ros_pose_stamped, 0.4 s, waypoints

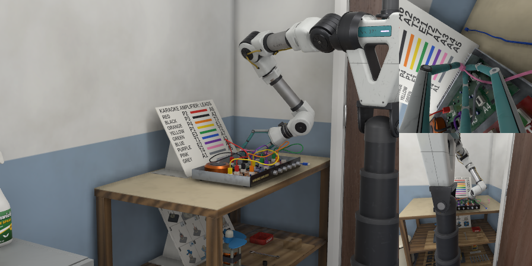R -71 -696 896, 25 -84 -48, -14 46 -88, 10, tips 0 -22 200, 5 3 200, -5 3 200. Base. Camera 1673 1065 1345, -64 -76 -15, -76 64 0
pose: {position: {x: -0.0706, y: -0.6955, z: 0.8963}, orientation: {x: -0.123, y: 0.851, z: -0.505, w: 0.074}}
gripper: {position: 0.0102}
thumb: {thumb_x: 0.0000, thumb_y: -0.0220, thumb_z: 0.1998}
index: {index_x: 0.0054, index_y: 0.0031, index_z: 0.1996}
middle: {middle_x: -0.0055, middle_y: 0.0032, middle_z: 0.2001}
base: {forward: 0.0000, left: 0.0000, turn_left: 0.000}

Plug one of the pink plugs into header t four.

pose: {position: {x: -0.0707, y: -0.6968, z: 0.8959}, orientation: {x: -0.123, y: 0.851, z: -0.505, w: 0.074}}
gripper: {position: 0.0042}
thumb: {thumb_x: 0.0000, thumb_y: -0.0146, thumb_z: 0.1973}
index: {index_x: -0.0053, index_y: -0.0030, index_z: 0.1961}
middle: {middle_x: 0.0059, middle_y: -0.0032, middle_z: 0.1963}
base: {forward: 0.0001, left: -0.0001, turn_left: 0.000}
